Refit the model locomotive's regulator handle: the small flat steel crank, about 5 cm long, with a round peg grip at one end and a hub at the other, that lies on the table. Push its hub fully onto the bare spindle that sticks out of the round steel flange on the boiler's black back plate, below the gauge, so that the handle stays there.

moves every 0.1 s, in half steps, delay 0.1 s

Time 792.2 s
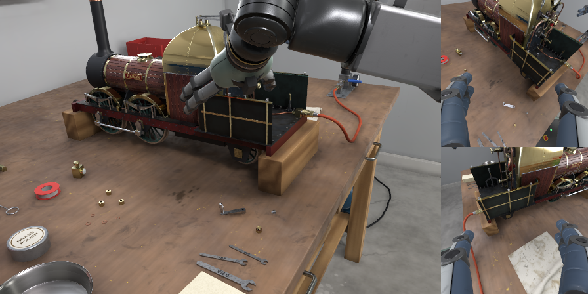C526 R560557517436560452439498579126t500425646i512574647m488574647e612524526 L501552404483562577596492528126t500575645i512426647m488426647e536521355

R500498500 L500498500
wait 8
L500500500t500499500i500501500m500501500
L501504501500498500500t500488500i500512500m500512500
L501508501500494497500i500512500m500512500
L504518504498488493500t500489500i500511500m500511500
L506526505497482492500t500493499i500511499m500511499
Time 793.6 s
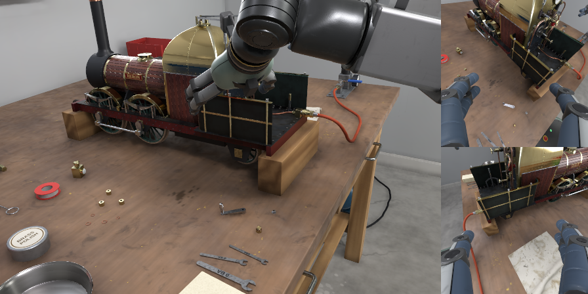C526 R560557517436560452439498579126t500425646i512574647m488574647e612524526 L501553404482562576595491530110t500564646i512437647m488437647e536521355

L507534507495476490500t500494500i500511500m500511500
L509538508495470487500t500494500i500511500m500511500
L507542507495468487500t500494500i500512499m500512499
L507542507496468486500t500493500i500512495m500512495
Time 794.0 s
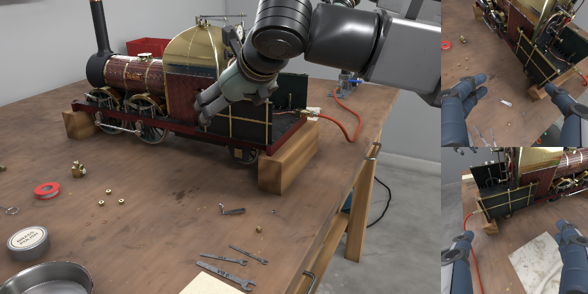C526 R560557517436560452439498579126t500425646i512574647m488574647e612524526 L502559405475565572589486543090t500557646i512449647m488449647e541524358

L506542505495468487500t500492500i500512490m500512490
L506542503495468487500t500491500i500513486m500513486
L504540501495468487500t500491497i500511489m500511489
L504540501496468486500t500491492i500510493m500510493
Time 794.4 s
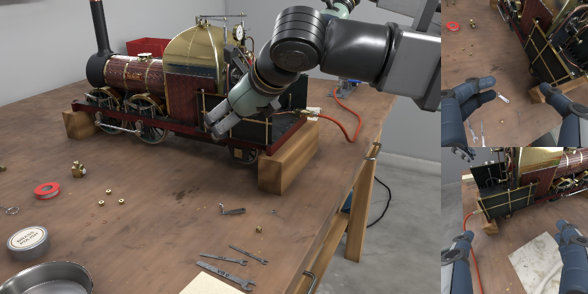C526 R560557517436560452439498579126t500425646i512574647m488574647e612524526 L503567406468569565578481559063t500547646i512467635m488467635e546529362

L501538501496466486500t500491489i500510497m500510497
L501538501496466486500t500488487i500511499m500511499
L501536501495468487500t500489491i500505500m500505500
L500536503495468487500t500491495i500505500m500505500
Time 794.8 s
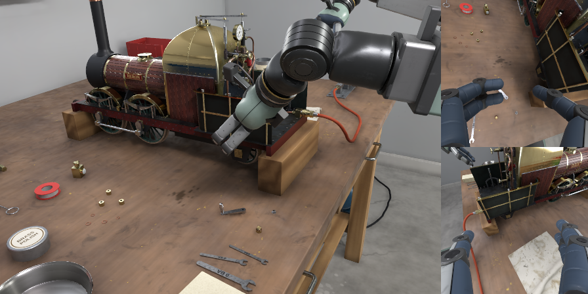C526 R560557517436560452439498579126t500425646i512574647m488574647e612524526 L503574406462573556563477574038t500533633i512479630m488479630e550532365

L499536504495468487500t500494498
L499536507495468485500t500495499
L499536507494470483500t500494500i500499500m500499500
L499538507492474479500t500494499i500502499m500502499
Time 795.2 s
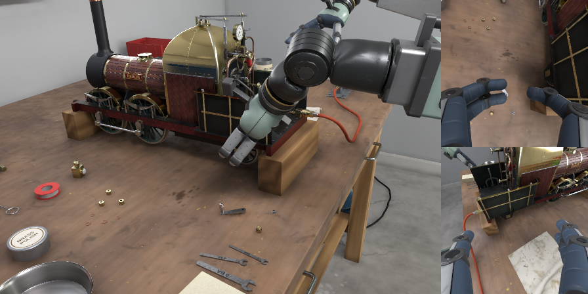C526 R560557517436560452439498579126t500425646i512574647m488574647e612524526 L503581407458579545544474586026t500524629i512482630m488482630e552536372

L499536504490476478500t500495500i500501500m500501500
L500536506487478475500t500497498i500504499m500504499
L502534504487480475500t500492496i500508497m500508497
L502534504486480474500t500499500i500501500m500501500
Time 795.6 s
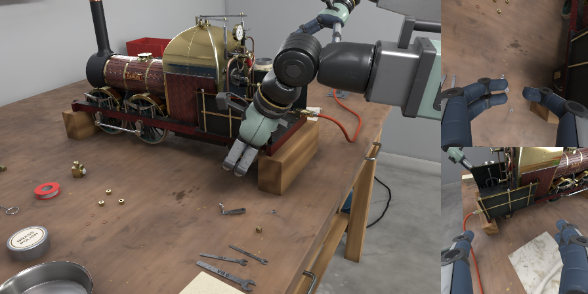C526 R560557517436560452439498579126t500425646i512574647m488574647e612524526 L503587407463586536531475592019t500519628i512484630m488484630e550537376

L502534504485482475500t500501502i500497501m500497501
L502532504483482474500
L504530504483482474500
L504530504483482474500
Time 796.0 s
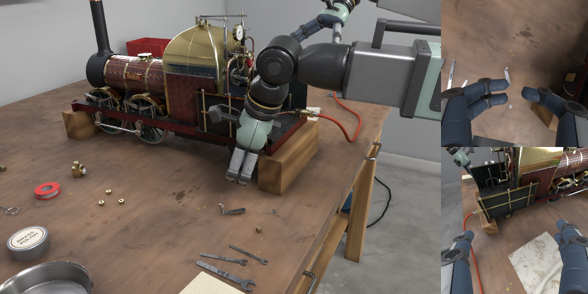C526 R560557517436560452439498579126t500425646i512574647m488574647e612524526 L504593408473593524517480596019t500519629i512483630m488483630e544538383

L502532504483480477500
L500534503483482477500
L499536504482482475500
L499536504482484475500
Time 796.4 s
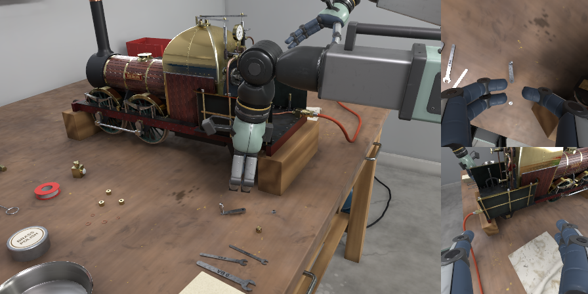C526 R560557517436560452439498579126t500425646i512574647m488574647e612524526 L504599408485598513504488599020t500519629i512482630m488482630e537540389

L497532503483486477500
L499528501486490482500
L500520500489492488500
L500512500492496490500
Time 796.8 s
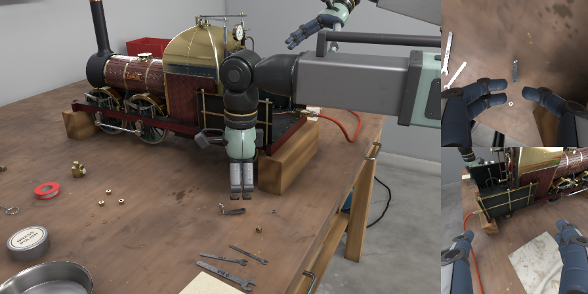C526 R560557517436560452439498579126t500425646i512574647m488574647e612524526 L504605408497600502495498600020t500519629i512482630m488482630e529543396

hold
hold
hold
hold
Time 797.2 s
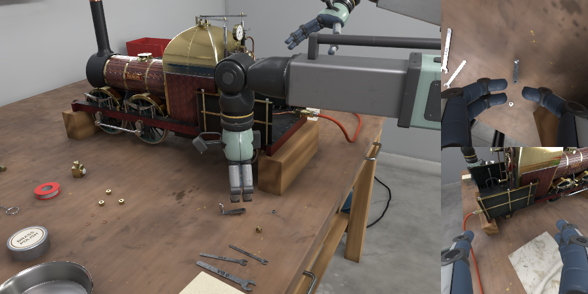C526 R560557517436560452439498579126t500425646i512574647m488574647e612524526 L505606408500600500494500600020t500519629i512482630m488482630e527545398

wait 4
L500508500
L500520500
L499538501500498500500
L497548500
L497550500
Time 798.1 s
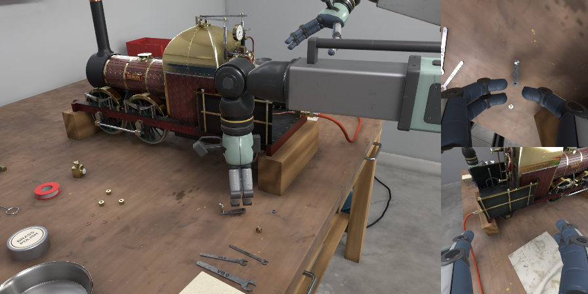C526 R560557517436560452439498579126t500425646i512574647m488574647e612524526 L504610409500600500493500600020t500519629i512482630m488482630e527549398

L499544499
L500530500
L501520499
L500510500501500501500
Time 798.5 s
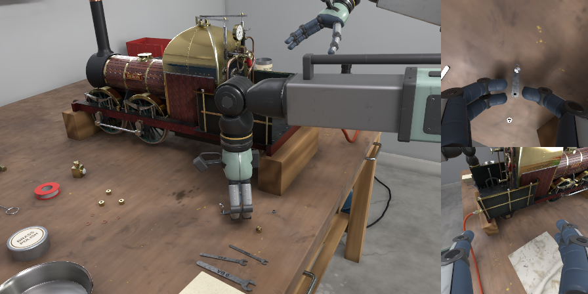C526 R560557517436560452439498579126t500425646i512574647m488574647e612524526 L504617409500600500493500600020t500519629i512482630m488482630e526554398

hold
hold
hold
Lt500494500i500504500m500504500
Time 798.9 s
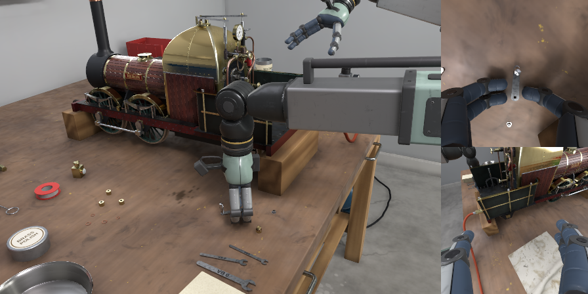C526 R560557517436560452439498579126t500425646i512574647m488574647e612524526 L504618409500600500493500600020t500519629i512482630m488482630e527555398

hold
Li500505500m500505500
Lt500497500i500505500m500505500
Lt500497500i500505500m500504500
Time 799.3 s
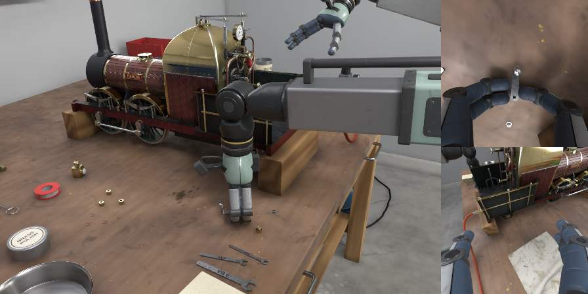C526 R560557517436560452439498579126t500425646i512574647m488574647e612524526 L504618409500600500493500600010t500514629i512486630m488486630e527555398

Li500505500m500505500
Lt500502500i500505500m500500501
Lt500499498i500501499m500501499
Lt500494496i500503497m500504497
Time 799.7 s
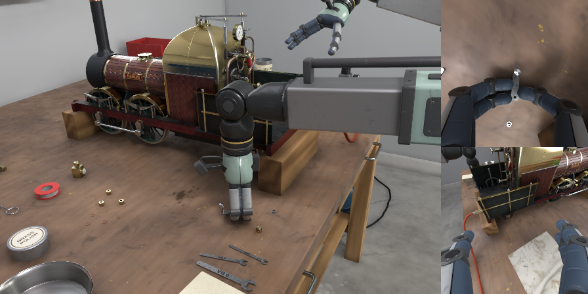C526 R560557517436560452439498579126t500425646i512574647m488574647e612524526 L504618409500600500493500600006t500514629i512491631m488489631e527555397

Lt500489493i500505495m500508495
L501496499i500506496
L501492499t500490495i500507497m500509496
L500486500
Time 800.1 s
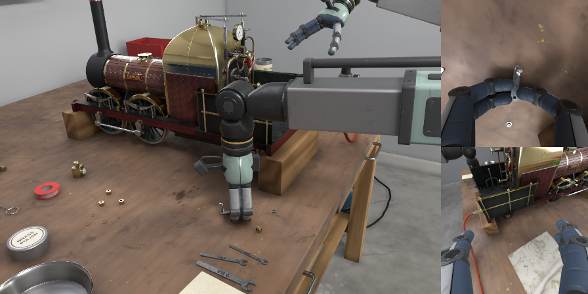C526 R560557517436560452439498579126t500425646i512574647m488574647e612524526 L504618409500600500493500600004t500511629i512491629m488490630e527555397

L500478500t500490494
L500468500m500510495
L500458500
L500450500
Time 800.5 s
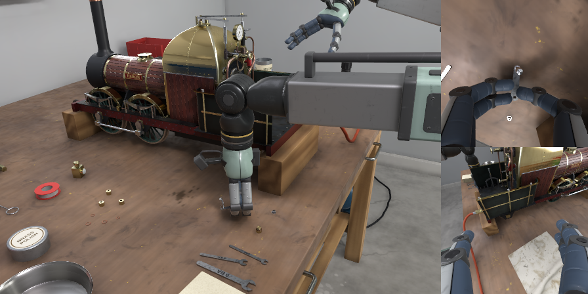C526 R560557517436560452439498579126t500425646i512574647m488574647e612524526 L504614409500600500493500600004t500511629i512491630m488490630e527551397

L500446500
L501454499
hold
hold
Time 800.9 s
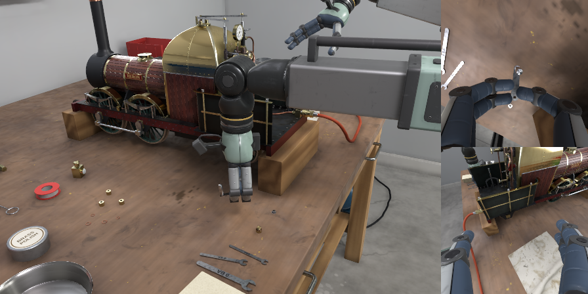C526 R560557517436560452439498579126t500425646i512574647m488574647e612524526 L504606409500600500493500600004t500511629i512491630m488490630e527546397

hold
hold
L494490500505500507500
L487480502509502514500
L480468504518504525500
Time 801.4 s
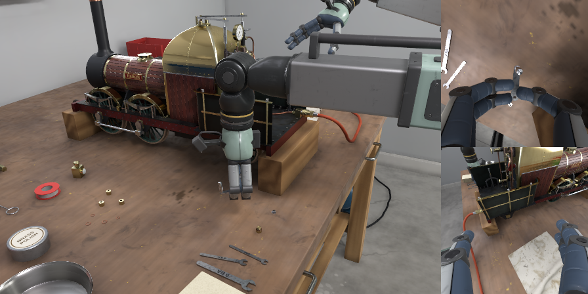C526 R560557517436560452439498579126t500425646i512574647m488574647e612524526 L504605409498600502493498600004t500511629i512491630m488490630e527544397

L473458506526504531500
L469452507529504537500
L468450509530506538500
L468450509529506540500
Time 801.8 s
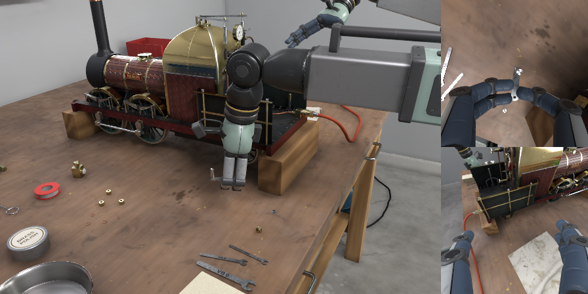C526 R560557517436560452439498579126t500425646i512574647m488574647e612524526 L499599410481597516497483599004t500511629i512491630m488490630e533541391

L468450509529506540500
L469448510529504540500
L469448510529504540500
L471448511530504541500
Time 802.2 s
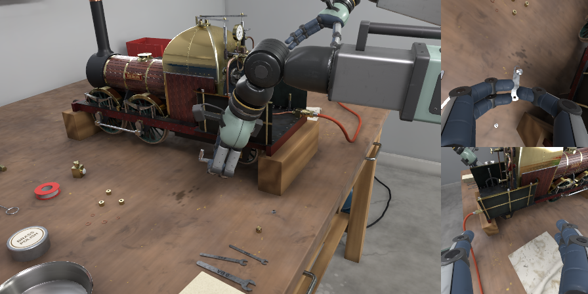C526 R560557517436560452439498579126t500425646i512574647m488574647e612524526 L493590412460586532506467594004t500511629i512491630m488490630e539539384

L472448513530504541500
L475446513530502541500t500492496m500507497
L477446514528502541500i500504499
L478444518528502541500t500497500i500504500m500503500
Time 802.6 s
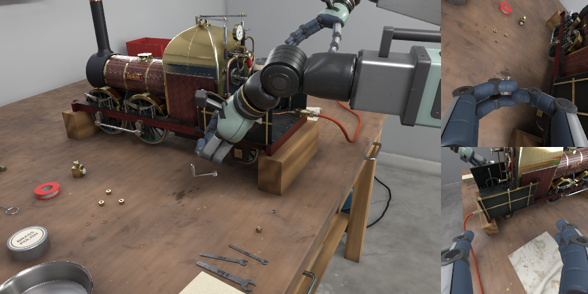C526 R560557517436560452439498579126t500425646i512574647m488574647e612524526 L488581415443567547517454587000t500504625i512496627m488496627e545540378

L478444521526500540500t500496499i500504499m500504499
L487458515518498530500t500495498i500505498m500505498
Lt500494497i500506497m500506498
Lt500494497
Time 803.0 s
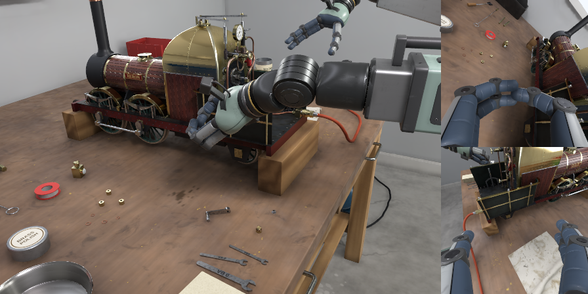C526 R560557517436560452439498579126t500425646i512574647m488574647e612524526 L484572418431547555528447580000t500503626i512497629m488497628e550543376

Lt500494497i500506497m500506497
Lt500497499i500504499m500503499
L500500500499502499500t500499499i500502499m500501499
L500504497493506499500t500504500i500496500m500496500
L501512493486514498500t500512503i500489501m500488501
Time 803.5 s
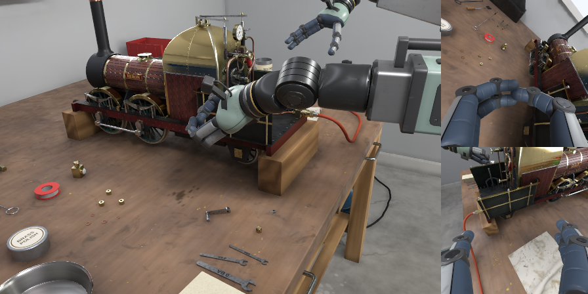C526 R560557517436560452439498579126t500425646i512574647m488574647e612524526 L484572418431547555528448580000t500504627i512497629m488497629e550544376

L502526489473528494500t500515504i500486501m500486501
L503538484461540492500t500512502i500488501m500488501
L503544481454548491500m500493501
L503548481453550490500t500502499
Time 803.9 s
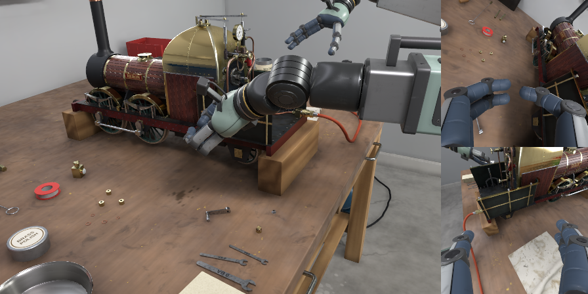C526 R560557517436560452439498579126t500425646i512574647m488574647e612524526 L485576417439556557538458582015t500517630i512485630m488485630e546542375

L503548481453550490500m500499501
L503548481453550490500
L503548481453552490500
L503548481453552490500
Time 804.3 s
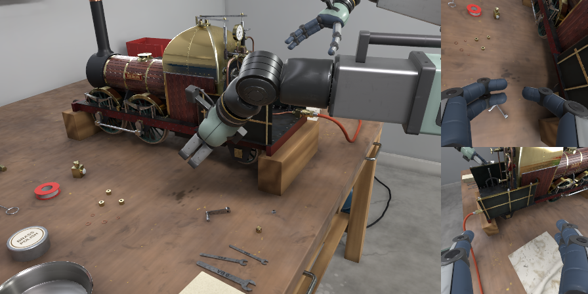C526 R560557517436560452439498579126t500425646i512574647m488574647e612524526 L486585414459574554560477577020t500519629i512482630m488482631e535541374

L502548483453552490500
L503548484453552490500
L503550484453552490500
L503550484453552487500
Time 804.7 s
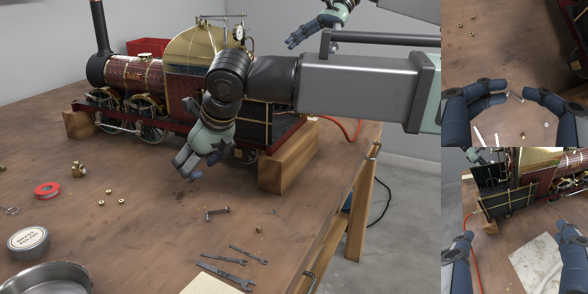C526 R560557517436560452439498579126t500425646i512574647m488574647e612524526 L487595410480590538582494556020t500519629i512482630m488482631e522541381

L503550484454550488500
L503548484454550488500
L505544486457546491500
L505538488464540492500
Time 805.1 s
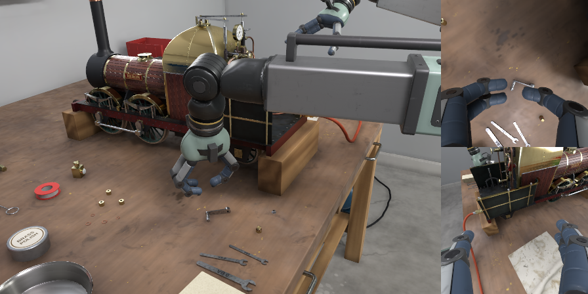C526 R560557517436560452439498579126t500425646i512574647m488574647e612524526 L488604407495599516595500530020t500519629i512482630m488482631e514544390

L504528493473530494500
L503518494481520497500
hold
L501502499496504499500
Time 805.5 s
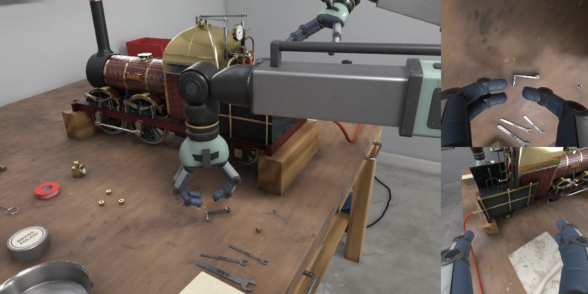C526 R560557517436560452439498579126t500425646i512574647m488574647e612524526 L489608405500600502599500514020t500519629i512482630m488482631e512547395

hold
hold
L499506499
L500514497
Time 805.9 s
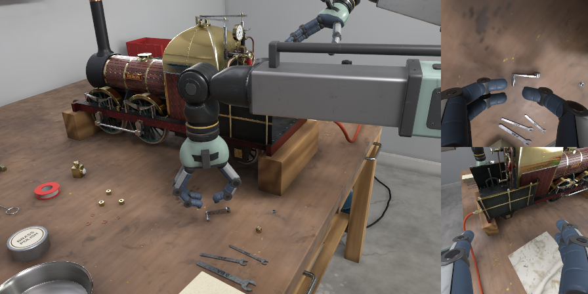C526 R560557517436560452439498579126t500425646i512574647m488574647e612524526 L489609405500600500599500512020t500519629i512482630m488482631e512547396

L500526497500502500500
L500536497
L500540497
L500536497
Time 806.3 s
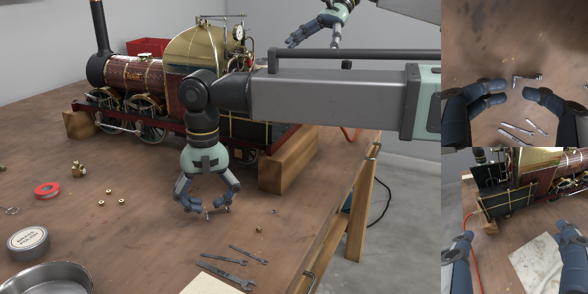C526 R560557517436560452439498579126t500425646i512574647m488574647e612524526 L489614405500600500599500511020t500519629i512482630m488482631e512552396

L501526499
L500518500
hold
hold
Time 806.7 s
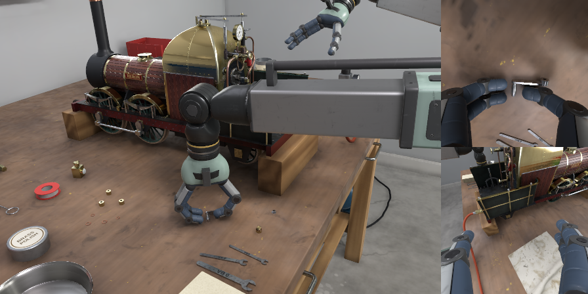C526 R560557517436560452439498579126t500425646i512574647m488574647e612524526 L489618405500600500599500511020t500519629i512482630m488482631e512555395

hold
Lt500495500i500505500m500505500
hold
Lt500495500m500505500
Lt500497500i500505500m500505500
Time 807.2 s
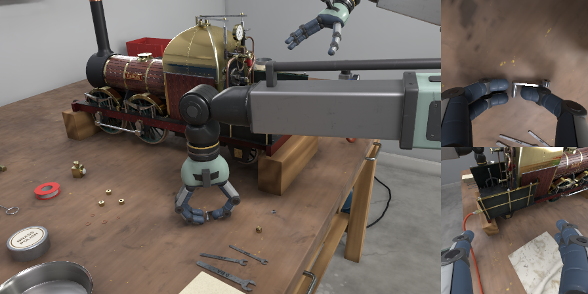C526 R560557517436560452439498579126t500425646i512574647m488574647e612524526 L489618405500600500599500511014t500516629i512485630m488485630e512555395

Lt500497500m500505500
Li500504500
Lt500497500i500504500m500504500
Lt500497500i500504500m500504500
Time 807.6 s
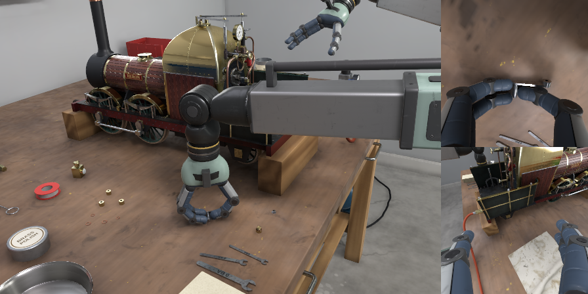C526 R560557517436560452439498579126t500425646i512574647m488574647e612524526 L489618405500600500599500511005t500512629i512490630m488491630e512555395

Lt500501500i500500501m500500501
Lt500499499i500501499m500501499
Lt500496497i500503498m500503498
Lt500494496i500504497m500504497
L500498500t500495497i500504498
L500494500t500495498i500504498m500504498
L500488500
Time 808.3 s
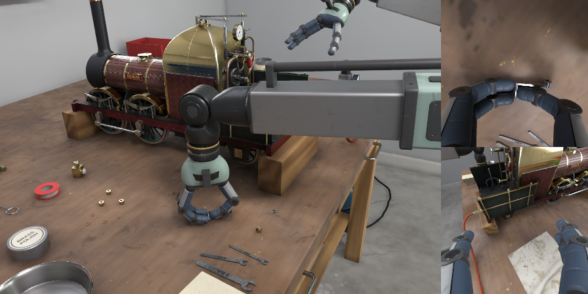C526 R560557517436560452439498579126t500425646i512574647m488574647e612524526 L489619405500600500599500511002t500511628i512491630m488492629e512555395

L501482499
L501474499i500504498m500505498
L501470499
L500464500
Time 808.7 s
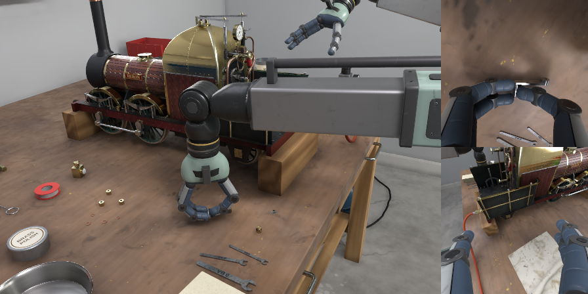C526 R560557517436560452439498579126t500425646i512574647m488574647e612524526 L489616405500600500599500511002t500511629i512492630m488492630e512552395

L500458500
L500460500
hold
hold
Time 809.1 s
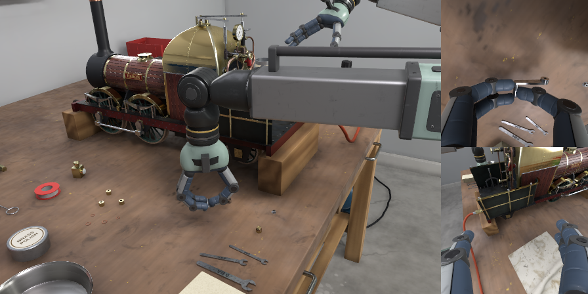C526 R560557517436560452439498579126t500425646i512574647m488574647e612524526 L489609405500600500599500511002t500511629i512492630m488492630e512547395

hold
hold
L506498497503490494500
L512498492507478490500
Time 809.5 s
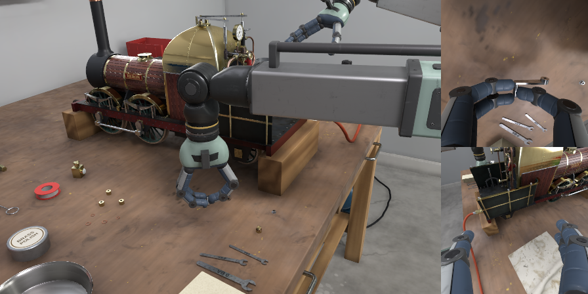C526 R560557517436560452439498579126t500425646i512574647m488574647e612524526 L489609405500600500599500511002t500511629i512492630m488492630e512547395

L522496488509462481500
L529494483513450477500
L533494481514444472500
L534494480514440470500
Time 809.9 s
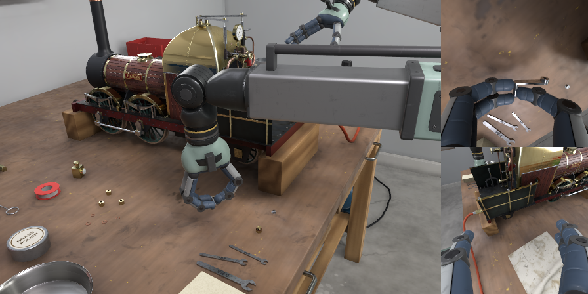C526 R560557517436560452439498579126t500425646i512574647m488574647e612524526 L493608403510599507594488533002t500511629i512492630m488492630e510547391

L536494478515440468500
L536494478515440468500
L537496480515440468500
L537496480515440468500
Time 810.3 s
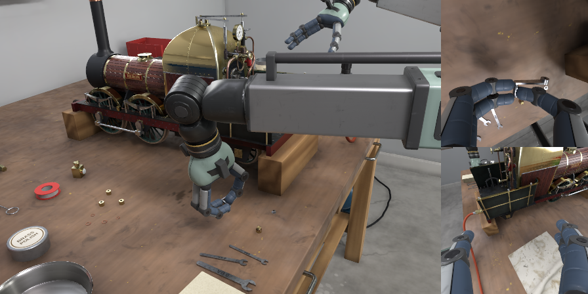C526 R560557517436560452439498579126t500425646i512574647m488574647e612524526 L500607399524594523569467564002t500511629i512492630m488492630e509549379

L537496480515440468500
L536494478514440470500
L537494480514440467500
L539494478514440467500
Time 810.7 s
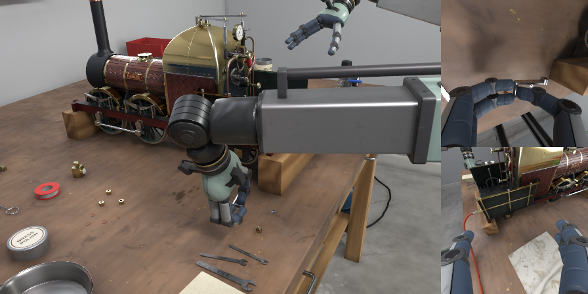C526 R560557517436560452439498579126t500425646i512574647m488574647e612524526 L505607397529588539540452578002t500511629i512492630m488492630e512551370

L539494478515442465500
L537494477514442464500
L536492478514444464500
L536492478512444463500
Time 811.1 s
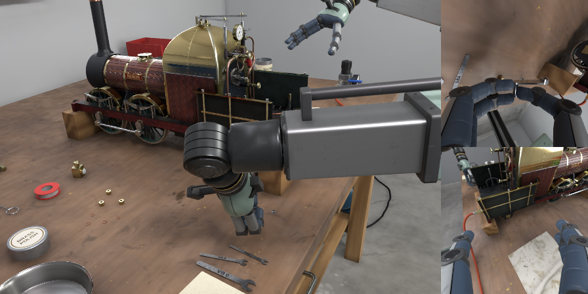C526 R560557517436560452439498579126t500425646i512574647m488574647e612524526 L512606394529578556501441581002t500511629i512492630m488492630e518555359

L536492478514444461500
L534490477514446458500
L536490476515448457500
L536488476516450455500
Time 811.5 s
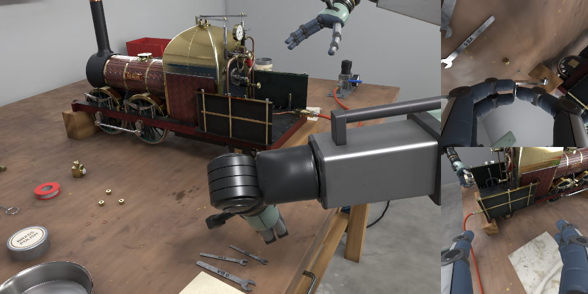C526 R560557517436560452439498579126t500425646i512574647m488574647e612524526 L518604390525566571462440570002t500511629i512492630m488492630e526560348

L536486476516452452500
L537486477517454451500
L537488480519456450500
L540492482520458451500
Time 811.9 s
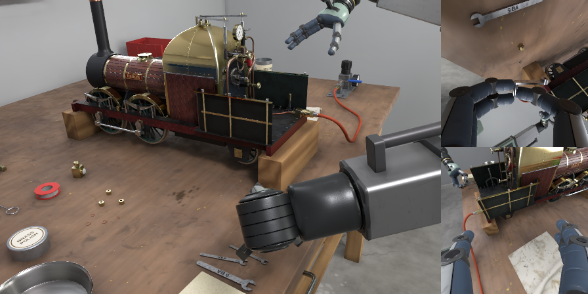C526 R560557517436560452439498579126t500425646i512574647m488574647e612524526 L524602386519551584425452546002t500511629i512492630m488492630e537565337

L543498488523458451500
L545506492523458451500
L538520502526460451500
L527530511529464450500
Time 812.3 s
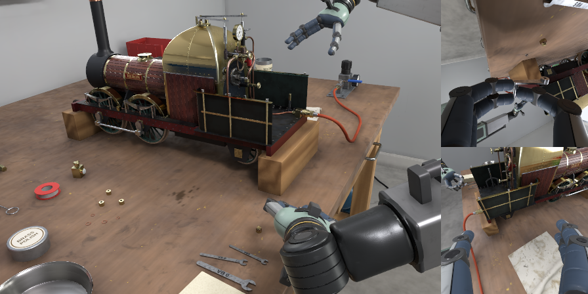C526 R560557517436560452439498579126t500425646i512574647m488574647e612524526 L531602385511536593408469523002t500511629i512492630m488492630e546571333

L514538521529468453500
L504540525526474459500
L500534521521482471500
L499524516515488481500
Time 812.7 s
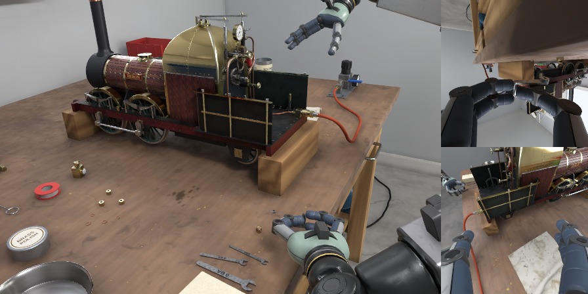C526 R560557517436560452439498579126t500425646i512574647m488574647e612524526 L533608388500519598400493502002t500511629i512492630m488492630e554583332

L499514507
hold
hold
hold
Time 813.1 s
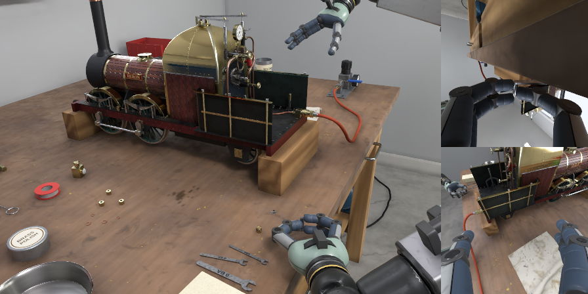C526 R560557517436560452439498579126t500425646i512574647m488574647e612524526 L533610390498514599400499498002t500511629i512492630m488492630e555589333

L500498500
hold
hold
L500502500
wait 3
